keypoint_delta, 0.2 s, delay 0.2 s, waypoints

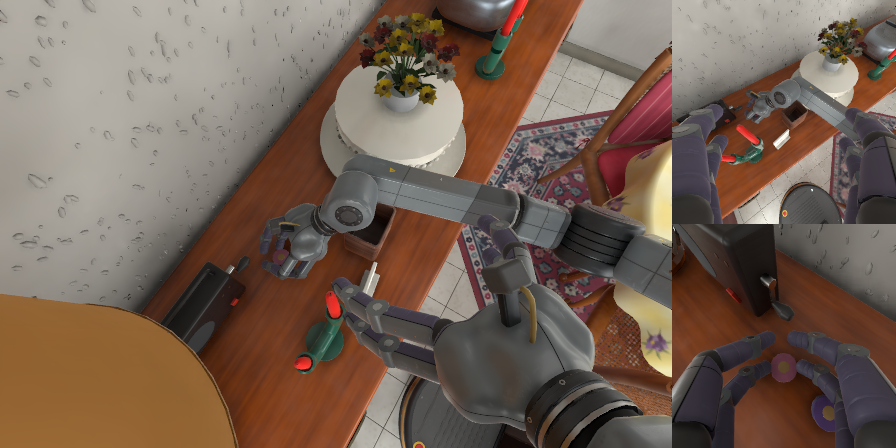R -161 760 214, -65 74 -15, -23 0 97, 14, tips 22 -19 173, 22 14 172, -22 25 175, -22 -27 175. L 83 383 87, -30 70 64, 92 2 40, 151, tips 22 88 176, 22 -88 176, -22 -88 176, -22 88 176. Camera 1877, -3 93 35, 100 3 0

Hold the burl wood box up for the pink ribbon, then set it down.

R509463510506500484498500518t500494503i500512504m500500501r500501501 L512532537483507501498508472
